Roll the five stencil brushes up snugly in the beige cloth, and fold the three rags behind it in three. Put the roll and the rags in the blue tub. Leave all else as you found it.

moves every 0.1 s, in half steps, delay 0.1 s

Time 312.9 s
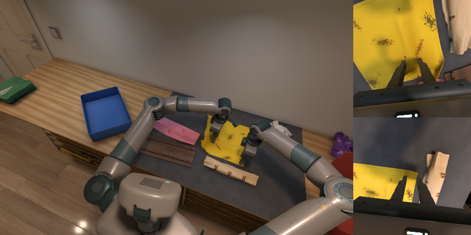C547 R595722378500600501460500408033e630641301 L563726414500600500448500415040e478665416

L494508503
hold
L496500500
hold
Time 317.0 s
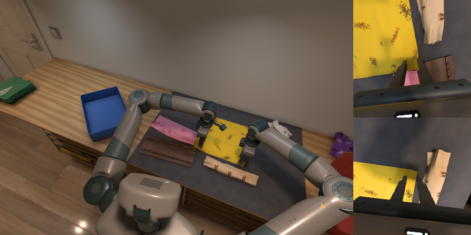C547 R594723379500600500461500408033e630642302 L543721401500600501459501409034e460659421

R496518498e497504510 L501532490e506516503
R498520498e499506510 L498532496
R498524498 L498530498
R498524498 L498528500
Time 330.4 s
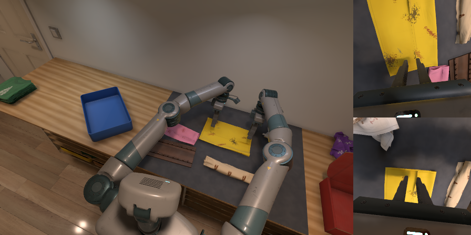C547 R614718416492598481462480410026e602656344 L564717437492598482462480410026e497664405

R518518556517500492500 L507518561519500492500
R516520554519500492500 L506520557519500492500
R515518550519500492504 L504518553519500492504
R511516543519500492500 L503516547519500492500e500506504
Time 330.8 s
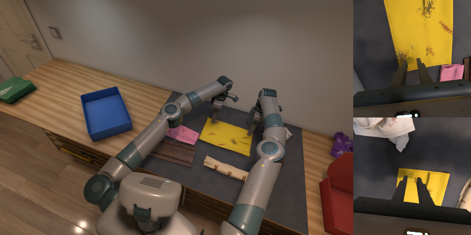C547 R617720425496599491461490409030e597659348 L566720447496600491461490408030e499665403

R509512531515500494500 L502512534515500494500e496502502
hold
hold
R498498500502500498500
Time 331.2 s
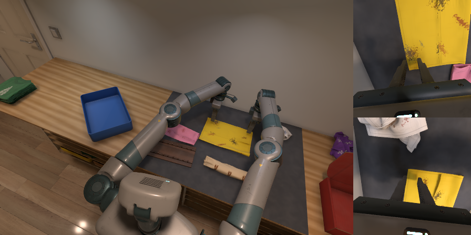C547 R619723432499600499461499408034e597661349 L567723454499600499461499408034e497665405

hold
hold
R499506494 L494506497
R499514494 L494514499
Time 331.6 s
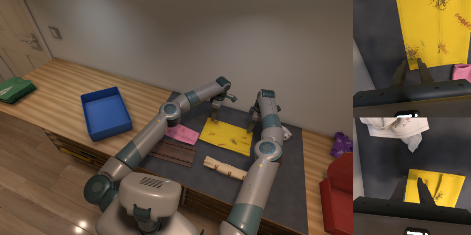C547 R619723432500600500461500408034e597661349 L567723454500600500461500408034e497665405

R501522492 L494524501
R501526492 L496528502
R501526494 L496528502
R498524496 L496524498
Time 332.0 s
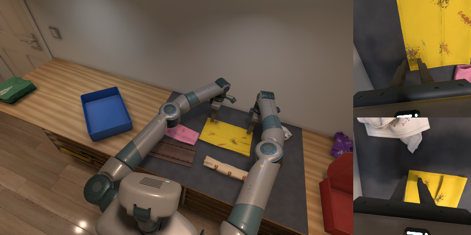C547 R619726432500600500461500408034e598662349 L567726455500600500461500408034e497666405

R496516496
L494506495
hold
hold
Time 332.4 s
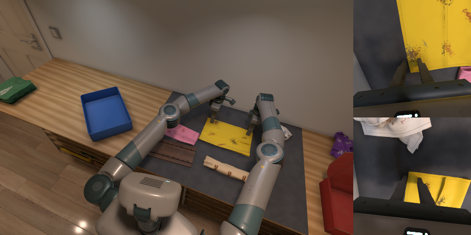C547 R620729432500600500461500408034e599663348 L567729455500600500461500408034e496668406

R496502496
hold
R497502494500500500494 L494502495500500500494
R495502491 L495502493
R495502491500500500494e500498498 L493502493500500500494
R493502489e502496496 L493502491
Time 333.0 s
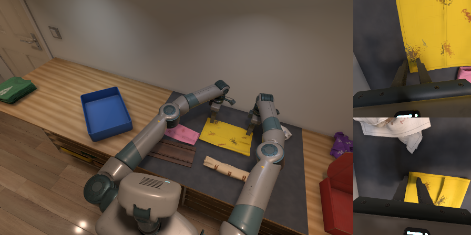C547 R619729431500600500461500408027e599663348 L566729455500600500461500408027e496668406

R495502489500500500494e503496492 L493502489500500500494
R493502487 L491502487
R495502489500500500495 L493502489500500500494
R493502487 L493502489
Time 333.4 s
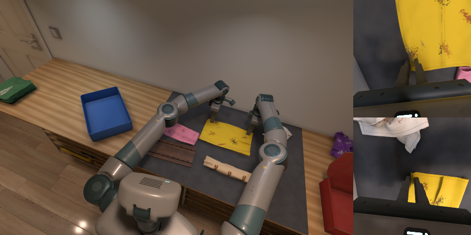C547 R619729430500600500461500408015e601661346 L566729454500600500461500408015e494668408

R493502489500500500495 L493502489500500500495
R493502487500500500495 L493502487500500500495
R493502489 L493502487
hold
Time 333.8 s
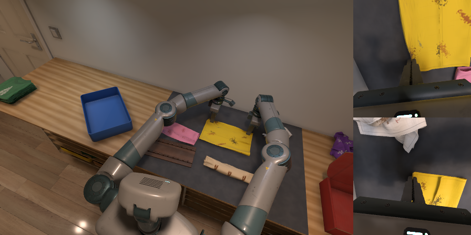C547 R618729429501600500461500408003e603659345 L565729453500600500461500408002e492667409

R495502491
hold
hold
hold
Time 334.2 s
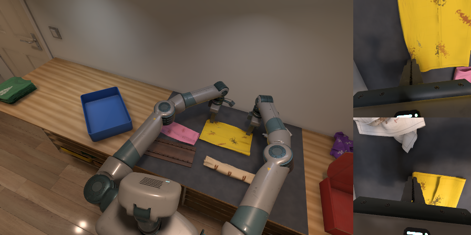C547 R618729429501600500461501408003e604659343 L565729452500600500461500408002e490667410

R497488494508500497500 L497488492509502495500
R497472492517500494500 L495472489517502492500
R495456487525500491500 L492454483525500489500
R492442483527500489500 L488442479528500487500
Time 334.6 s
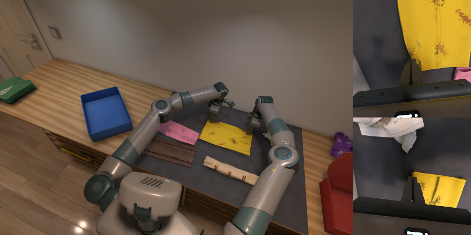C547 R618727428503600505461506408003e607656340 L565727451502600506461506408002e486666412

R489442475529500489500 L485444470528500487500e435452521
R485448468527500489500 L482448464526500487500
R480452458527500489500 L480454458525500489500
R477454451527500489500 L477456451525500489500
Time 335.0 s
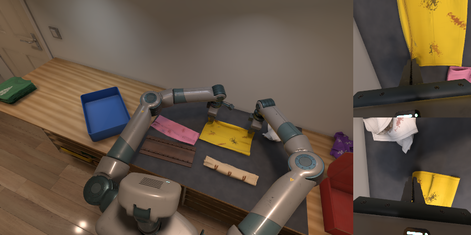C547 R617719424509597521462523410003e616646327 L563718447509597522462524411002e474658416

R475458449527500489500 L475460449525500489500
R474466447525500491500 L476466447523500488500
R476480447525500491500 L476480447523500488500
R475494449523500490500e525478434 L475494449521500488500
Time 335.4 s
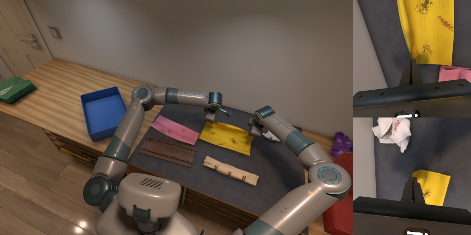C547 R614712416516592535464539415003e623638312 L560712439515592536464539415002e465651417

R475506449523500490500e523484440 L477506449521500490500
R475512449521498490500e520490446 L477512451521500490500
R475516451521498490500 L477516451523500490500
R477520451521500492500 L479518453521500490500
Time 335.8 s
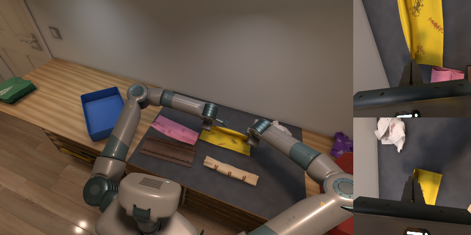C547 R610713408521586547467552421003e627634301 L556713431520586547467551421002e460649418

R476522457519500494500 L479524455519500492500
R478530459515500496500e527536473 L480530460515500494500e506506503
R480536464513500495500e532552479 L482538462513500495500e510510501
R482538466511500495500e530554487 L484540464511500495500
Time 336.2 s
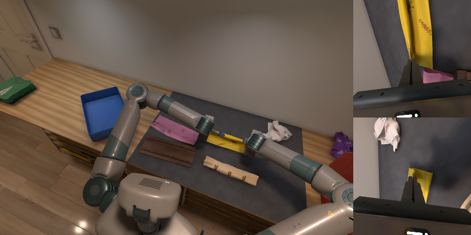C547 R607718401524580556469561427003e631636294 L553717424524579556469561427002e459649418

R485534468511500495500e525548489 L485536468511500495500
R489528475511500495500e519536490 L487530474510500497500
R490518483508500497500e513524493 L490518483
Re506514499 L493508491504500498500
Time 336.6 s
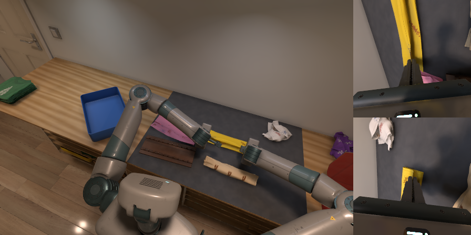C547 R605723397526575560470566431003e635644291 L551723419526575561471566431002e462650418

hold
hold
hold
hold
R498498498500500498506 L498498498500500500506
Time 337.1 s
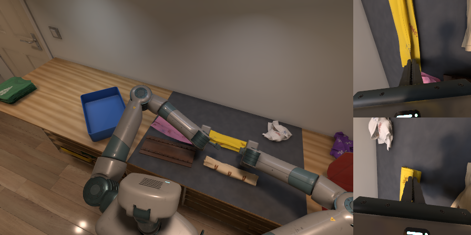C547 R605724396526574561470567432003e636646291 L551724419526574562471567432002e462651418

R498496498500500498511 L498496500500500500511
R498494500 L498494500
R498490498 L496490498
R495488491 L493488491
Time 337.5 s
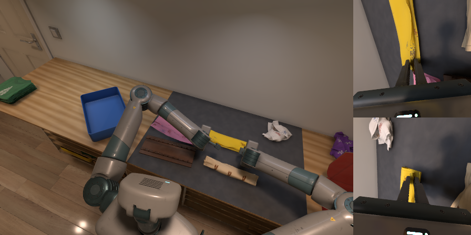C547 R605724396526574562471567432014e636645291 L551724419526574562471567432013e462651418

R490486483 L490486483
R487484474 L488484477
R487482474500500500504 L487482472500500500504
R490472479492500503500 L488474479492500503500
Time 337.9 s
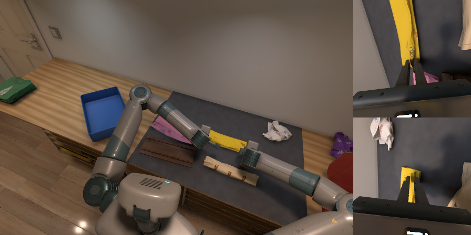C547 R604722394526574562471567432014e636645289 L550722417526574562471567432013e462650418

R493464487483500508500e485458494 L492464485483500506505
R493452491477500510500e476446499 L495454491477500510500
R492446495475500511504e474446503 L494448495475500511500
R493448493475500511500 L495448493475500511500
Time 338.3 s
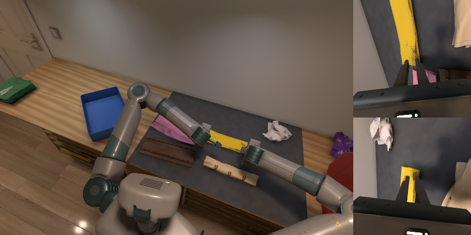C547 R603717391524579556469561427018e634639287 L549717414524579556469561427020e460646417

R495454493475500511500 L497454492475500509500
R494468495481500508500 L497470494481502508500
L498482496
L496492498496500502500
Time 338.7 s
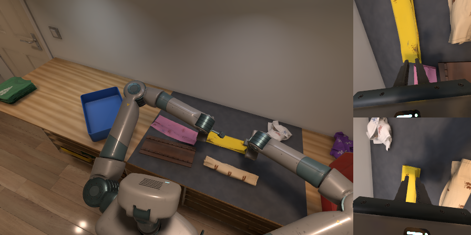C547 R602710390519587545466549420022e631633288 L549710413519587545466549420020e458643416

hold
hold
L498498500
R508496503 L506498501498502498503
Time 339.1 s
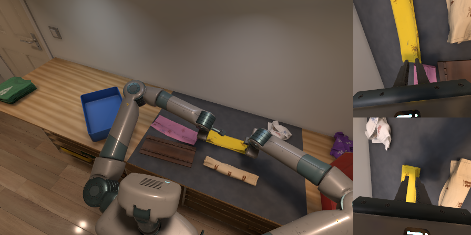C547 R602709390519588543465547419022e630632288 L549709413519588543465547419020e458643416

R523494509500502498500 L522496502496502496500
R543490515502504496503 L538494502495504493503
R558486520503504494500 L554492502495504491500
R574482524503506494500e504506500 L568490501495504489500
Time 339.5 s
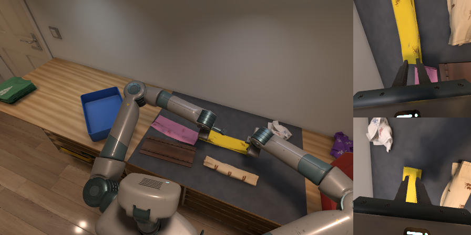C547 R605709392520588543465547419025e631633288 L551709413521589542465546418024e459644416

R584480527503506494500 L578488502493506489500
R593478532503506494503 L586486503493506489503
R601476535503506494500 L592486504493506489500e558512484
R605476538503506494500 L598484505495506489500
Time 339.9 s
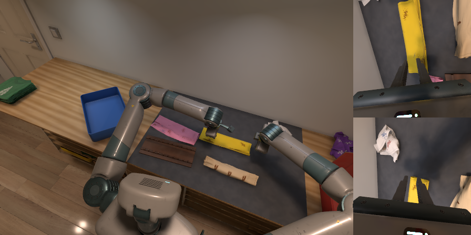C547 R618706396523587544464549421028e632634288 L564707414526589538465545418027e465646415

R609474538503506494500 L600484505495506489500
R609474538503506492504e499512524 L602484505493506489504
R609474538e497510530 L600484505493504489500
R607476538501504492500 L598484505493504489500
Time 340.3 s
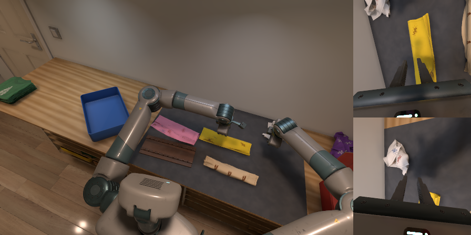C547 R636703403527586544463551423032e632637289 L580705415532589533465544417031e476648412

R603476535503506492500 L594482504495504489500
R595476532503506492503 L588484504495506489503
R587476532503506494500 L580486503495506487500
R577480529503506494500 L570486504493506487500
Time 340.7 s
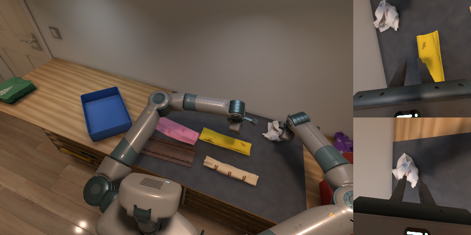C547 R653699409531585543462553424035e632639294 L596703416537588529465542416034e487651407

R566482523503506494500 L560488503493506487500
R547486515503504494500 L544492501
R527490509 L524494499
hold
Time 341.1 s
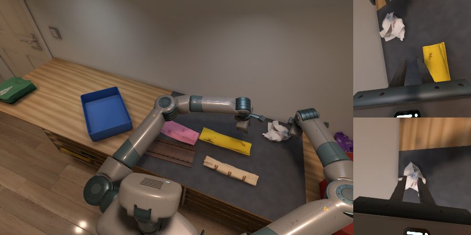C547 R665697413534584543461554425035e631641299 L607702417543587524465541416034e493654404

L500496500500500498500
hold
hold
hold
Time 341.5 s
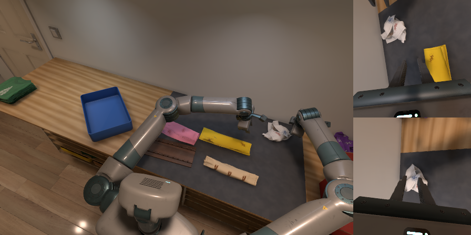C547 R667696414535583544462555426035e631641299 L608701417544587524465541416034e494654404

hold
R498500498501512506500
R498504498505524513500
R500510498508532517500
R500514498508536519500
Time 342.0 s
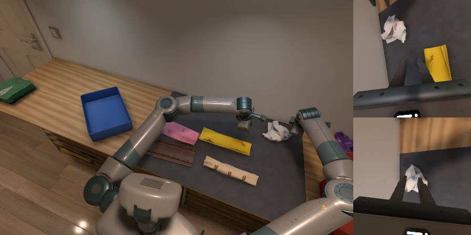C547 R667697414535584543456555428035e630641300 L608701417544587524465541416034e494654404

R502518498508536519500
R502520498508538519500
R504520498510538519500
R502522498510538521500
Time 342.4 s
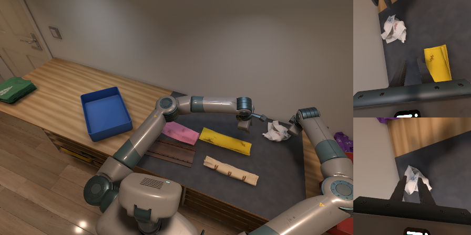C547 R668700414534585539437552442035e630642303 L608701417544587524465541416034e494654404

R504522498510536521500
R504522498508536521500e493512523
R502518498508536521500
R502516498508536519500
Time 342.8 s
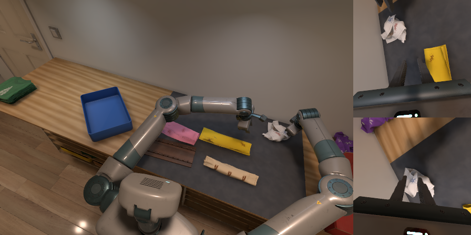C547 R669704414532587537421546459035e630644305 L608701417544587524465541416034e494654404

R500514498508536519500
R500512498508536519500
R498508498506526515500
hold
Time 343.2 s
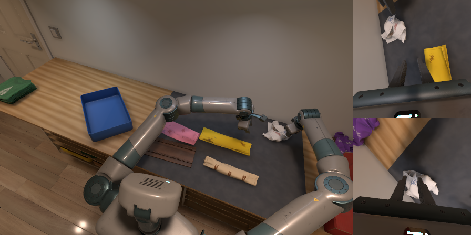C547 R669707414529589534410538478035e629645307 L608701417544587524465541416034e494654404

hold
L496496498
hold
hold
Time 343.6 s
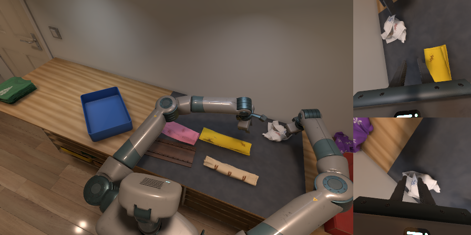C547 R669708414528590534407534485035e629646307 L608701417544587524465541416034e494654404

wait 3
R496496498
hold
hold
R496498500503496506500
R496500500509492513500
R498504498512488517500
R500506496514486520500
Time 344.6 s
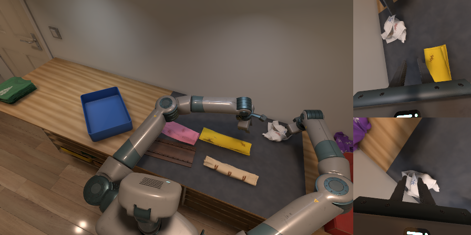C547 R669708414523590537406531483035e630647306 L608701417544587524465541416034e494654404

R502506496514486522500
R502506496514486522497
R500508496514486522500
R500508496514488522500
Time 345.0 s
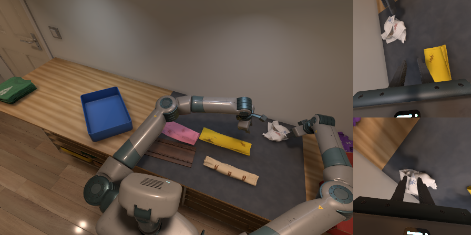C547 R670709413509589545405521477032e634652303 L608701417544587524465541416034e494654404

R498508496514488522500
R498508498514488522500
R496514502510490515500
R495520508
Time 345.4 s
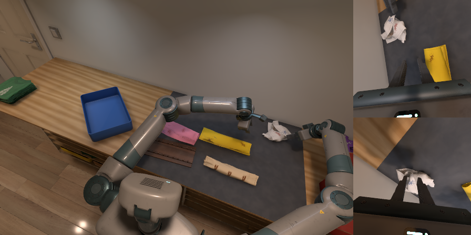C547 R670711413495586551405511472032e636658301 L608701417544587524465541416034e494654404

R494528515
R494530519
R492534521
R494532521
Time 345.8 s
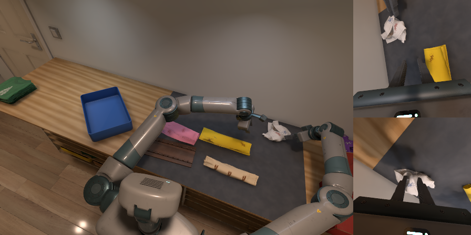C547 R670716415492585553405510470032e636662303 L608701417544587524465541416034e494654404

R494530517
R494524515
hold
R495506506
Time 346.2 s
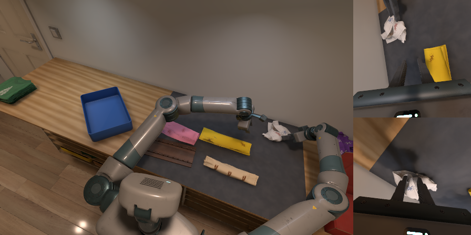C547 R670721418492585553405510470032e635665306 L608701417544587524465541416034e494654404

hold
hold
hold
R496496496500500500495
R496496496500500500490
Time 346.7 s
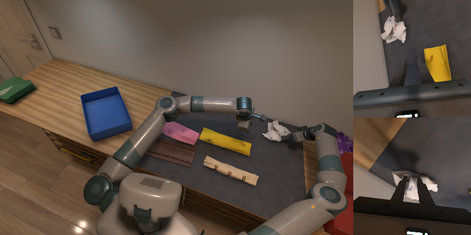C547 R670722419492585553405510470032e635666307 L608701417544587524465541416034e494654404

R499498494
R499498494500500500497
R499498494500500500493
hold
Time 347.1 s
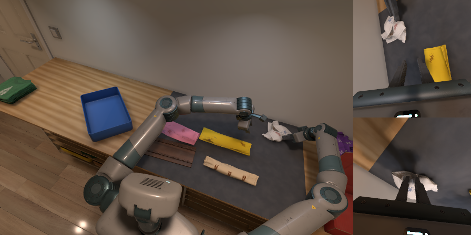C547 R670722419492585553405509470019e635666307 L608701417544587524465541416034e494654404

hold
hold
R496496500500500500495
hold
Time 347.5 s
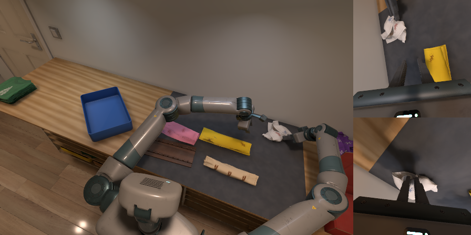C547 R670722418492585553405509470010e635666307 L608701417544587524465541416034e494654404

hold
R496498498
R496498498500500500495
R496498498500500500495
hold
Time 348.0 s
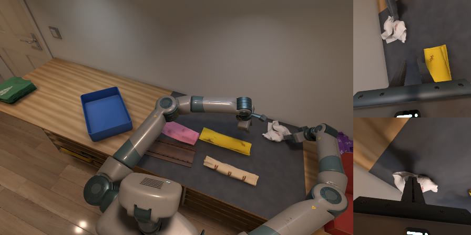C547 R670722418492585553405509470003e635666307 L608701417544587524465541416034e494654404

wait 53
R494484497
R494468495
R495452493
R493442491
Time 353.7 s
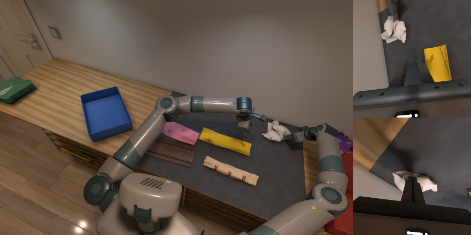C547 R670720418492585552405509470003e635665307 L608701417544587524465541416034e494654404

R493436491
R493432489500500498500
R494430481501494492500
R493426469502486484500
